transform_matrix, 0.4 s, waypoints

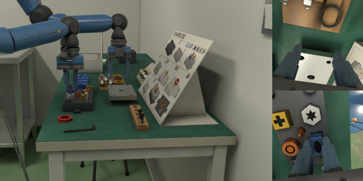R 393 -15 57, 0 0 -100, -100 -2 0, 20. L 581 125 71, 1 -20 -98, 100 2 0, 59. Base. Camera 489 -1188 361, 12 96 -26, 99 -12 2
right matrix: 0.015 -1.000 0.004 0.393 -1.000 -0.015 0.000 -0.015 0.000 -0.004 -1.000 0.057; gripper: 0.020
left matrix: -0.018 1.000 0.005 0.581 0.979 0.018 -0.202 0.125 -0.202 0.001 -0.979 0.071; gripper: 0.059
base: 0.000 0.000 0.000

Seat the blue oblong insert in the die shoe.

right matrix: 0.018 -1.000 0.004 0.393 -1.000 -0.018 -0.001 -0.015 0.001 -0.004 -1.000 0.047; gripper: 0.000
left matrix: -0.018 1.000 0.005 0.582 0.979 0.018 -0.202 0.124 -0.202 0.001 -0.979 0.071
